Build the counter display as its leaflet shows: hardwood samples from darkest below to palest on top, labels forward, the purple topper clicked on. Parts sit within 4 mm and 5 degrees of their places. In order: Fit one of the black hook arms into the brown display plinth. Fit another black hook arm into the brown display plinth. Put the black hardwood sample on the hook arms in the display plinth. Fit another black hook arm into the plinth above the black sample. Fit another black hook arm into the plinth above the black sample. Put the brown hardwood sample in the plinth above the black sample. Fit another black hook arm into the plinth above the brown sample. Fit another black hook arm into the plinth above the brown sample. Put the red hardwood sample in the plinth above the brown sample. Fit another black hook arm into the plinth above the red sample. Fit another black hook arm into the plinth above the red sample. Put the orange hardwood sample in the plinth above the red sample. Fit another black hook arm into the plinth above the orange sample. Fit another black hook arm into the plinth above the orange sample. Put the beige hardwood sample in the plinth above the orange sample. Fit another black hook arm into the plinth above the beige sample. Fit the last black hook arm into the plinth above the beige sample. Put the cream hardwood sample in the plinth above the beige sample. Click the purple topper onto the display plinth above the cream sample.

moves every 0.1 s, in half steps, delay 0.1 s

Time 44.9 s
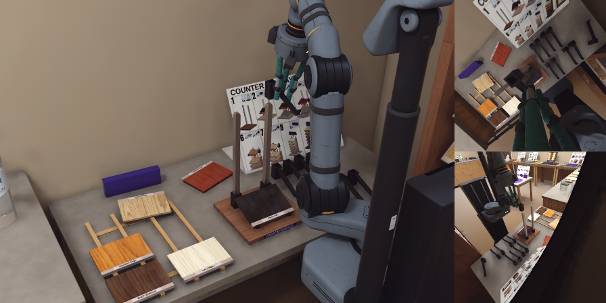C532 R536662580488597519586501551022e553619515

R496514505
R495528509500498500500
R495532507
R497530501
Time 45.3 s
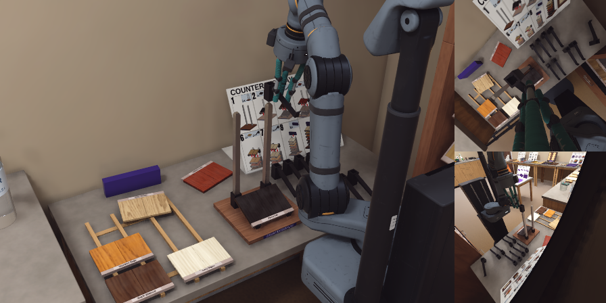C532 R535665581487597519586501552022e552619514

R501530498
R501532498
R499548502
R500564500
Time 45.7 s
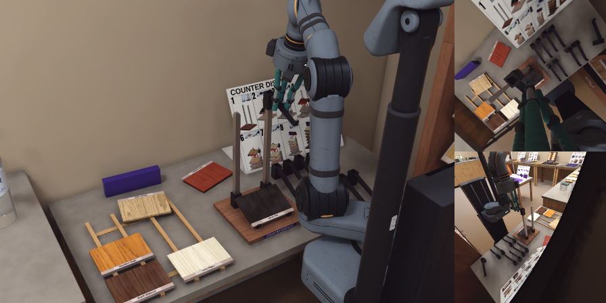C532 R535672581487597519586501552022e552619511

R500584500
R500602500
R500610500
R500612500
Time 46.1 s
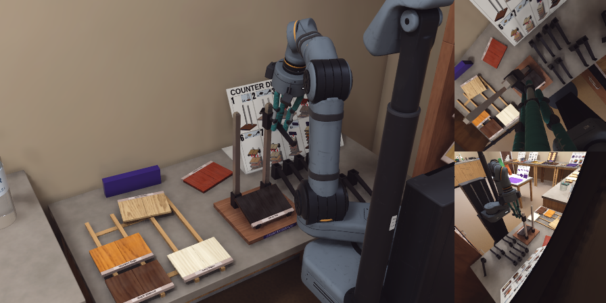C532 R535690581487597519586501552022e551619508

R499612502
R500610500e493518523
R500606500
R500600500
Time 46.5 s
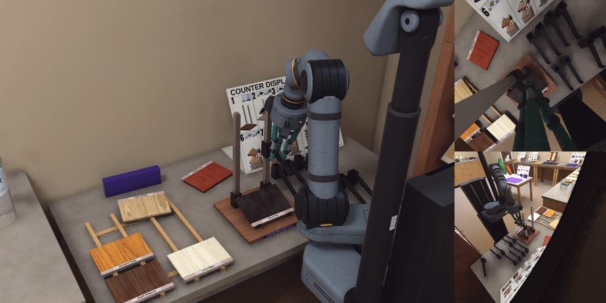C532 R535715581487597519586501552022e550621512

R499580502
R500558500
R500536500502500501490
R500526500500500500500
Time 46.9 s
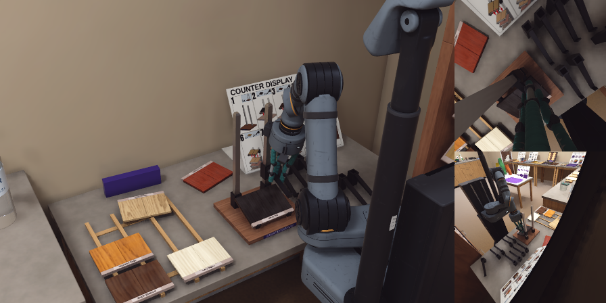C532 R535734581487597520586501552022e549626519

R500516500
R500508500
R498504499
hold
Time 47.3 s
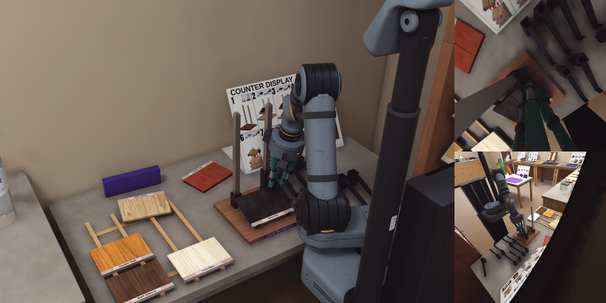C532 R535738581487597520586501552022e549627521

hold
R500500500498500499522
hold
R500498500
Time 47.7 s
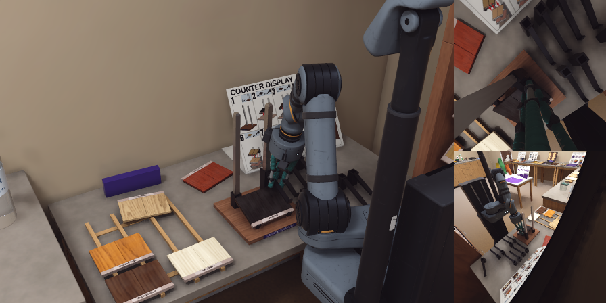C532 R535738581487597520586501552023e549627521

R501494498
R501484496
R503474493
R505470493
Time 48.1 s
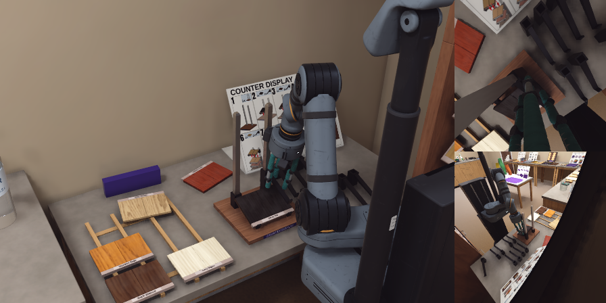C532 R535736580487597519586501552044e549626520

R505474493
R501486496
R500496500
hold
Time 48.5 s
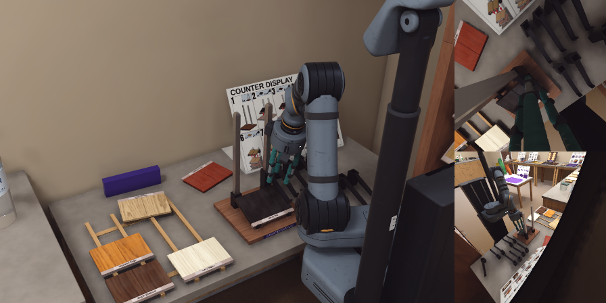C532 R536731579487597520586501552044e549624516

hold
R519490507499508502506
R541482516497518503500
R566474528494530504500
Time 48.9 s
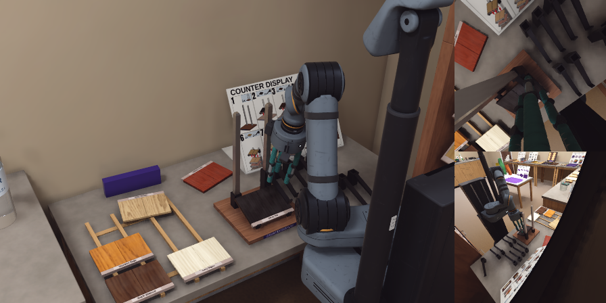C532 R537730580487597520587501550044e550624517

R584472539493540506500
R592482550492546510500
R593496559490548509500
R582520570492548510500
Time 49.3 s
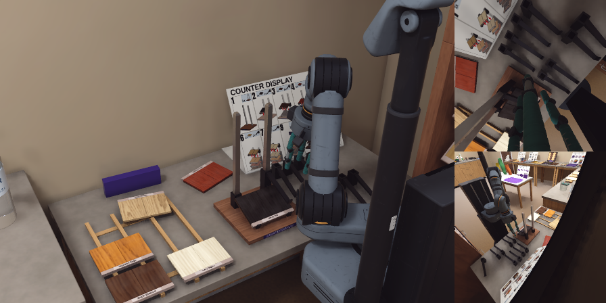C532 R554725588488598518597508523050e556624523

R565540581495546509500
R555548590496546509500e539548588
R551552597498546510500
R542548591501542509500
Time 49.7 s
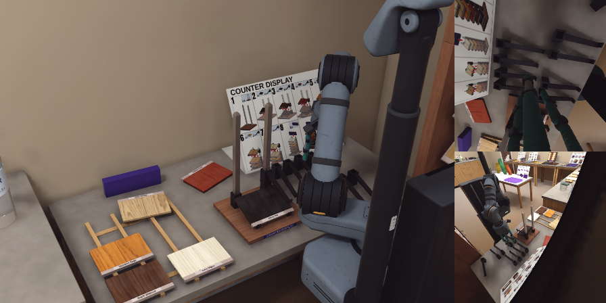C532 R569732605487598516598515487050e565631543

R535542582501538509500
R525532563502530507500
R517522545502520505500
R506510524504510501500
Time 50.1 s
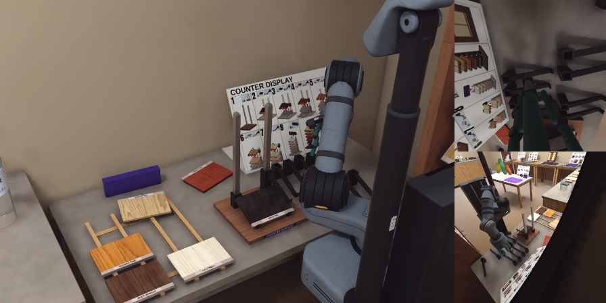C532 R577740621486597517590520461050e573642559

hold
hold
hold
R498524506
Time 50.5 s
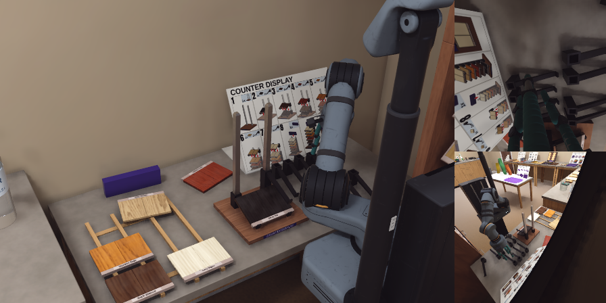C532 R578742626486597519587521456050e573643561

R494546510500502500500
R491552512
R494546510
R496528505
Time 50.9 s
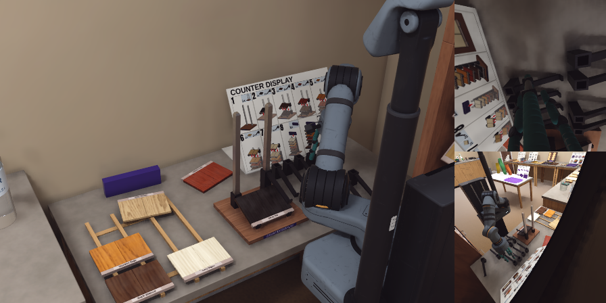C532 R577750627486597519587521455050e573647564

R499510504503500499464
R499504502
R500504500500500500500
hold
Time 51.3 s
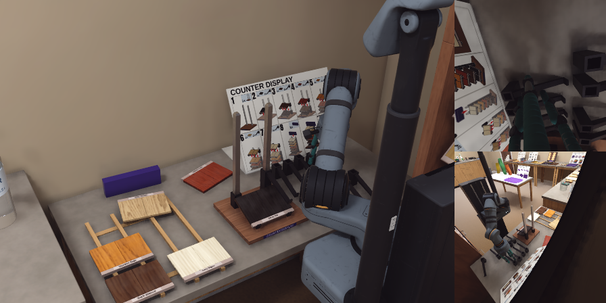C532 R577754628487597520587521455043e573650566

hold
hold
hold
R500474500
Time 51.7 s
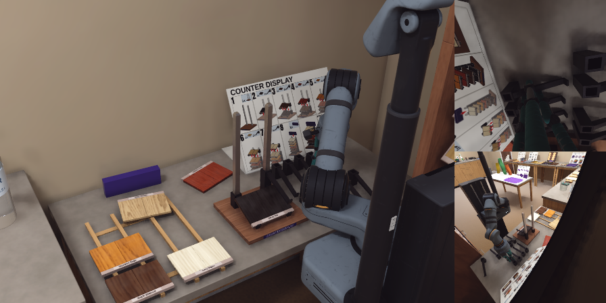C532 R577754628486597520587521455023e573650566

R498446499
R495422496
R489408489
R475398475
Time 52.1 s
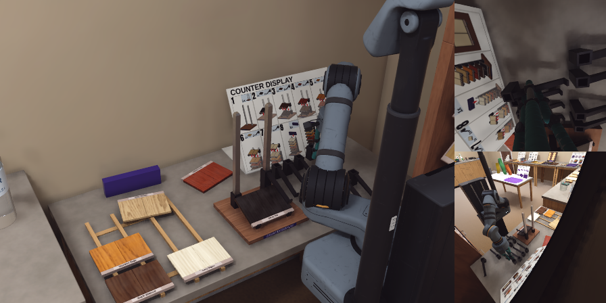C532 R576744628487597520587521455022e572644563

R461392463
R451390455
R451390455
R451390455
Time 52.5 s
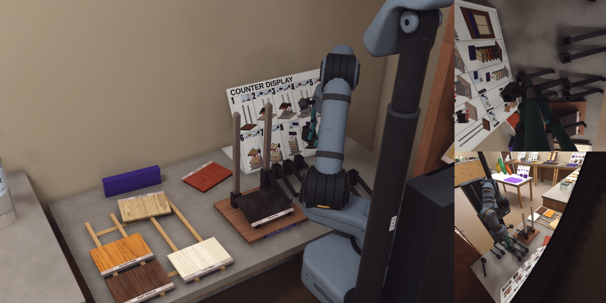C532 R569721621487597521587522455022e566632550

R451392455
R449394455
R448394452
R444396451
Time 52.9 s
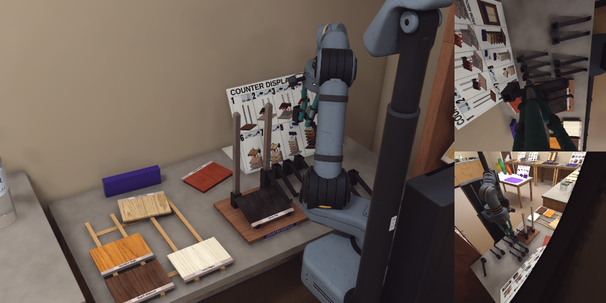C532 R559697611487597521587521455022e561624537

R443400448
R440404445497502501500
R433410440e478494474
R425422433
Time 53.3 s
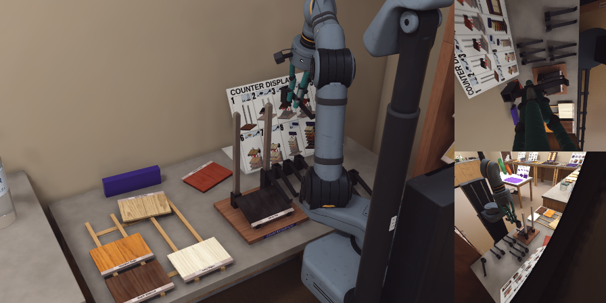C532 R547675600487597521586521454022e557621528

R417440425
R411460421
R406478417
R409492418
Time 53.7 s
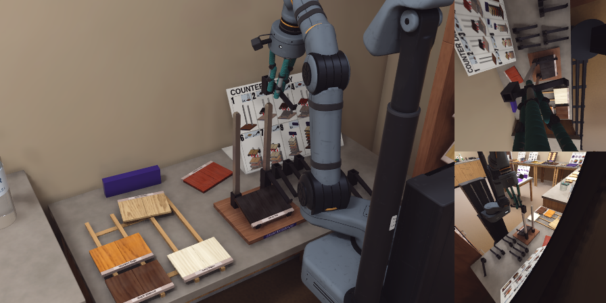C532 R530661584487597520586521454022e552620519

R419502426
R437506441
R457506462
R479504481
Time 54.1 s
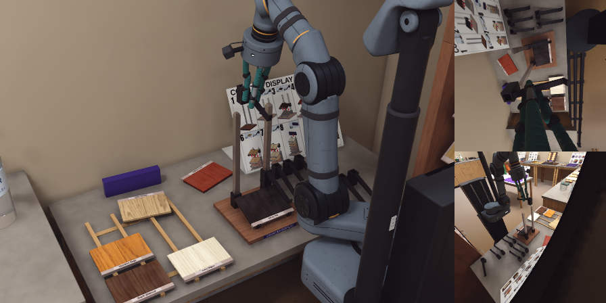C532 R513661568488597520586520454022e547619509

R494502493
R500500500
hold
R499502502
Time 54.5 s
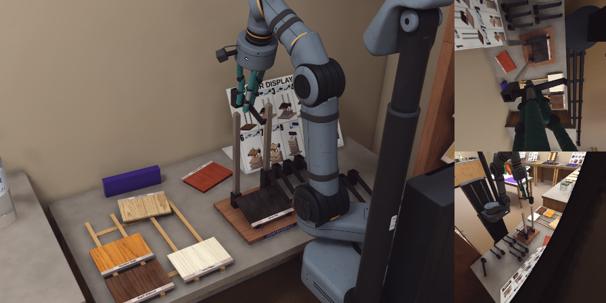C532 R510661565487597520586521454022e546619507

R497514503503502499500
R497528503
R499532502
R500530500
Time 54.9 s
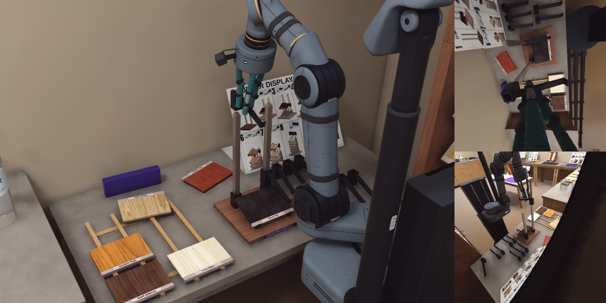C532 R510665566488597521586521453022e546619505

R500528500
R500532500
R500546500
R500564500
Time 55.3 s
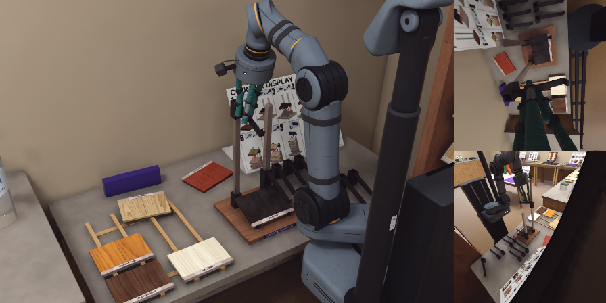C532 R510672566488597521586521453022e547619502

R500586500
R500602500
R499610502e488504491
R497612501
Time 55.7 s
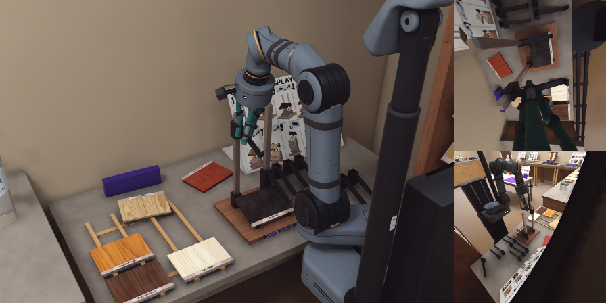C532 R510690566488597521586521453022e547619499

R497612501
R499612502
R499608502
R499598502
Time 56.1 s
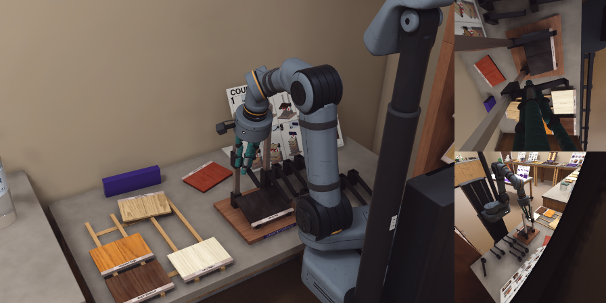C532 R510715565488597521586521453022e544621501

R499578502
R499556502
R500538500
R500526500
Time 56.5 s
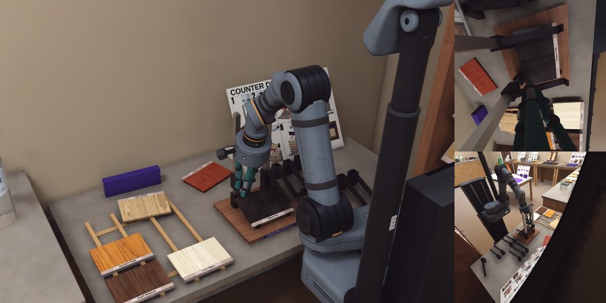C532 R510733565488597521586521453022e539624509

R499516502
R499508502
hold
hold
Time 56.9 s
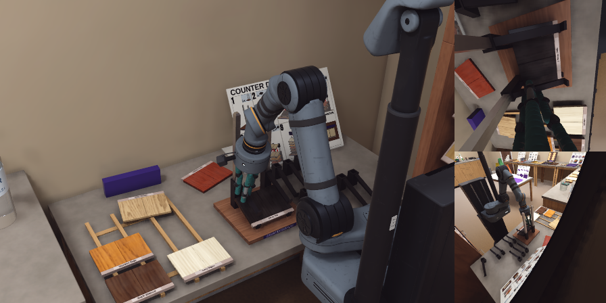C532 R510737565488597521586521453022e538625511

R500500500500500500522
hold
R500498500
R501494498
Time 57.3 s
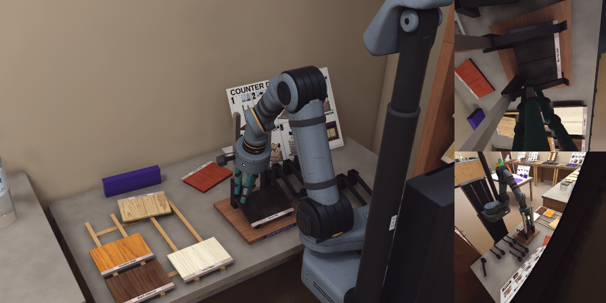C532 R510737565488597521586521453029e538625511

R501484496
R503474493
R503470493
R504474495
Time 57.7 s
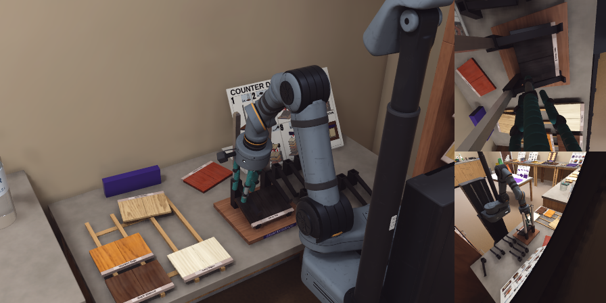C532 R510733564488597521586521453044e539624509

R501484496
R501496498500500500500
R500500500
hold
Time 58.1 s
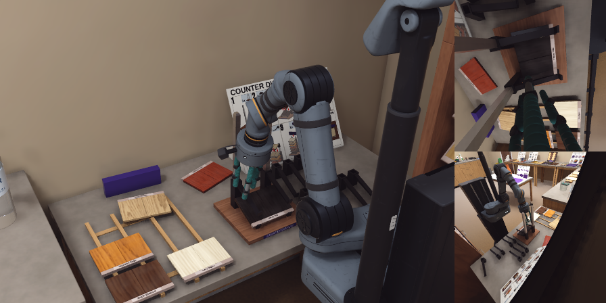C532 R511730564488597521586521454044e541623506

R496500499
R484494485496506500500
R468488471491512501500
R451482453487518499500
R436480439483524500540
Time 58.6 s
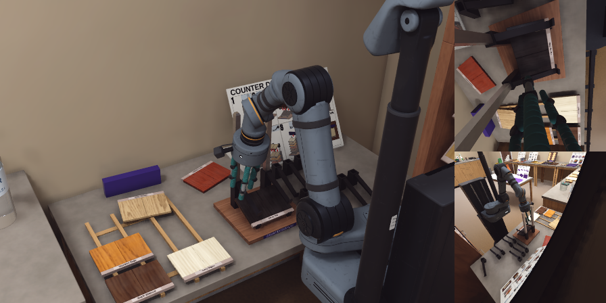C532 R507729561488598519584520449044e540623505

R423480427480528501540
R418482423478530502540
R415486420475530503540
R413494419476530506540
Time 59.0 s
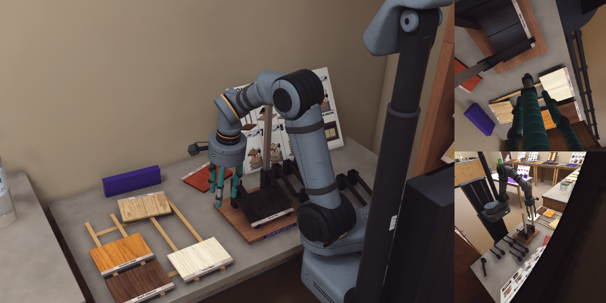C532 R492724545492599507571511431060e534624501

R415508420477530508540
R415518420477532508540
R414524422477532510540e461528489
R414530422478530513533
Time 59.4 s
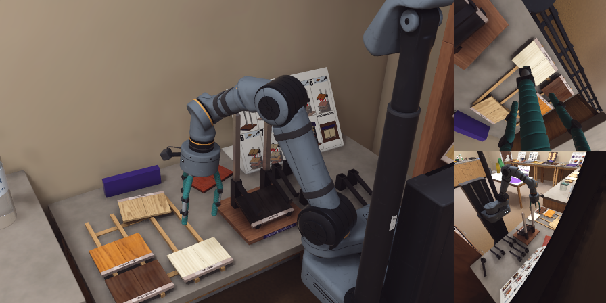C532 R474725527488599493552500415095e525627500

R416528423480530514500
R415526425482530514500
R414526424483530515500
R414524424483530517500
